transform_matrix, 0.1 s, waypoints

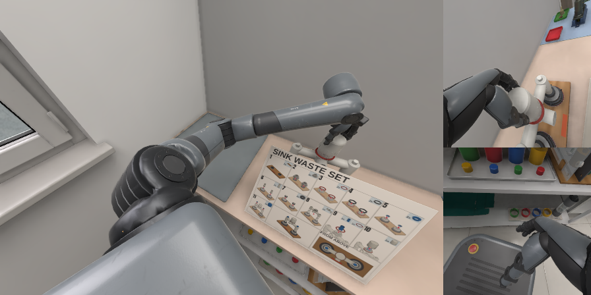R 190 -65 478, -37 37 -85, 90 -9 -43, 96, tips 17 -13 122, 29 106 123, 6 107 125, -18 107 121. L 680 144 1091, -1 -1 -100, -96 29 1, 60, tips 16 -9 124, 27 -85 125, 6 -86 125, -14 -43 56. Base. Head 54 46. Camera 98 65 1465, 41 56 -72, 81 -59 0
right matrix: 0.235 0.899 -0.370 0.190 0.924 -0.088 0.373 -0.065 0.303 -0.429 -0.851 0.478; gripper: 0.096; thumb: 0.017 -0.013 0.122; index: 0.029 0.106 0.123; middle: 0.006 0.107 0.125; ring: -0.018 0.107 0.121
left matrix: -0.288 -0.958 -0.007 0.680 -0.958 0.288 -0.006 0.144 0.008 0.005 -1.000 1.091; gripper: 0.060; thumb: 0.016 -0.009 0.124; index: 0.027 -0.085 0.125; middle: 0.006 -0.086 0.125; ring: -0.014 -0.043 0.056
base: 0.000 0.000 0.000
head: 0.943 0.800

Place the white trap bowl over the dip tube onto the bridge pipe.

right matrix: 0.234 0.900 -0.369 0.190 0.924 -0.088 0.373 -0.065 0.303 -0.428 -0.851 0.479; index: 0.029 0.106 0.124
left matrix: -0.288 -0.958 0.009 0.679 -0.958 0.288 -0.007 0.145 0.004 -0.011 -1.000 1.089; gripper: 0.045; thumb: 0.022 -0.055 0.111; index: 0.025 -0.061 0.122; middle: 0.006 -0.063 0.120; ring: -0.013 -0.043 0.056
base: 0.000 0.000 -0.001
head: 0.940 0.799
